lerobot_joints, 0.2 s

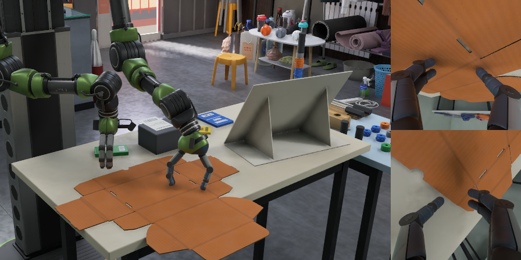R joints -36 0 95 11 -99 74, 423 -19 844, 38 -28 -88, 71 -52 47, 44, tips 0 -31 145, 12 30 146, -12 30 146. L joints -8 12 73 -20 -46 -113, 631 128 822, 23 -34 -91, 76 65 -5, 76, tips 0 47 145, 12 -46 146, -12 -45 147. Torso joints 714. Base. Camera 1690 -740 1555, -71 60 -38, 63 77 3
{"right_j1.pos": -36.4, "right_j2.pos": 0.4, "right_j3.pos": 94.7, "right_j4.pos": 11.3, "right_j5.pos": -98.5, "right_j6.pos": 74.4, "right_grip.pos": 35, "right_thumb_x.pos": 0.0, "right_thumb_y.pos": -31.1, "right_thumb_z.pos": 145.3, "right_index_x.pos": 11.5, "right_index_y.pos": 30.2, "right_index_z.pos": 146.4, "right_middle_x.pos": -11.5, "right_middle_y.pos": 30.2, "right_middle_z.pos": 146.4, "left_j1.pos": -8.0, "left_j2.pos": 11.7, "left_j3.pos": 73.2, "left_j4.pos": -20.4, "left_j5.pos": -45.6, "left_j6.pos": -112.5, "left_grip.pos": 60, "left_thumb_x.pos": 0.0, "left_thumb_y.pos": 47.3, "left_thumb_z.pos": 145.1, "left_index_x.pos": 11.5, "left_index_y.pos": -45.7, "left_index_z.pos": 146.2, "left_middle_x.pos": -11.5, "left_middle_y.pos": -45.4, "left_middle_z.pos": 146.9, "t1.pos": 714.2, "forward.pos": 0.0, "left.pos": 0.0, "turn_left.pos": 0.0}

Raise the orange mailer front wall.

{"right_j1.pos": -36.6, "right_j2.pos": 0.3, "right_j3.pos": 92.2, "right_j4.pos": 11.4, "right_j5.pos": -95.9, "right_j6.pos": 74.1, "right_grip.pos": 35, "right_thumb_x.pos": 0.0, "right_thumb_y.pos": -30.9, "right_thumb_z.pos": 146.0, "right_index_x.pos": 11.5, "right_index_y.pos": 30.5, "right_index_z.pos": 146.4, "right_middle_x.pos": -11.5, "right_middle_y.pos": 30.5, "right_middle_z.pos": 146.4, "left_j1.pos": -8.1, "left_j2.pos": 11.8, "left_j3.pos": 71.6, "left_j4.pos": -21.1, "left_j5.pos": -44.5, "left_j6.pos": -111.8, "left_grip.pos": 63, "left_thumb_x.pos": 0.0, "left_thumb_y.pos": 50.6, "left_thumb_z.pos": 145.2, "left_index_x.pos": 11.5, "left_index_y.pos": -45.7, "left_index_z.pos": 147.2, "left_middle_x.pos": -11.5, "left_middle_y.pos": -45.7, "left_middle_z.pos": 146.9, "t1.pos": 713.6, "forward.pos": 0.0, "left.pos": 0.1, "turn_left.pos": 0.0}
